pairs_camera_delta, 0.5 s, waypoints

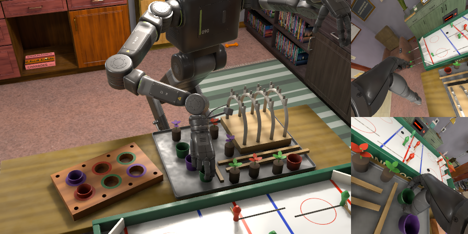R 104 176 1368, 2 82 58, 14 57 -81, 45, tips 15 15 124, 23 74 126, 7 76 126, -10 40 66, -21 39 60. L 485 -255 1296, 2 81 58, -50 -50 71, 96, tips 15 12 123, 21 -106 124, 4 -106 125, -13 -107 122, -28 -104 102. Base. Camera 979, -2 -82 -58

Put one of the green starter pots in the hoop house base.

R: position x=+0 y=-2 z=-2 grip=-17 thumb thumb_x=+1 thumb_y=+13 thumb_z=-2 index index_x=-1 index_y=-6 index_z=-1 middle middle_x=+0 middle_y=-7 middle_z=-2 ring ring_x=+0 ring_y=+0 ring_z=-5 little little_x=+1 little_y=+1 little_z=-4 | L: position x=+0 y=+0 z=+0 | base forward=+0 left=+0 turn_left=+0.0
